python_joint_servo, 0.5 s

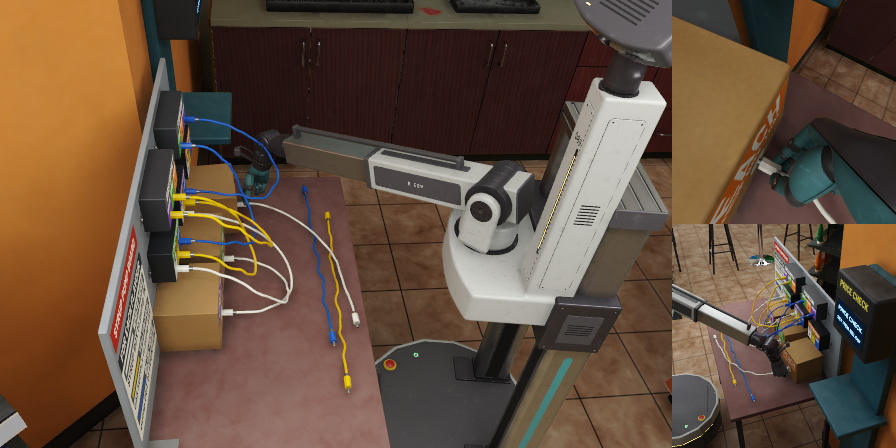R joints 35 76 282 11 -64 48, 728 -382 802, 17 62 -76, 21 -78 -59, 8, tips 16 35 122, 24 60 122, 9 58 123, -8 29 64, -17 31 57. Torso joints 707. Base. Camera 446 1151 2095, -1 -75 -66, -100 -4 6
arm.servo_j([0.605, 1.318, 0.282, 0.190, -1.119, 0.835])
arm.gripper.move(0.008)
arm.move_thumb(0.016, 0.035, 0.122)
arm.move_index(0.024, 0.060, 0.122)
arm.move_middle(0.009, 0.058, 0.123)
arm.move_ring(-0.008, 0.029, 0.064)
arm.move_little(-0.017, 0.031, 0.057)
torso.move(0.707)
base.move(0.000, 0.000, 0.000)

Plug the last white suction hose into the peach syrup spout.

arm.servo_j([0.554, 1.318, 0.287, 0.160, -1.085, 0.994])
arm.gripper.move(0.000)
arm.move_thumb(0.020, 0.070, 0.103)
arm.move_index(0.021, 0.042, 0.116)
arm.move_middle(0.005, 0.038, 0.113)
arm.move_ring(-0.008, 0.029, 0.062)
arm.move_little(-0.017, 0.031, 0.058)
base.move(0.000, 0.000, -0.001)
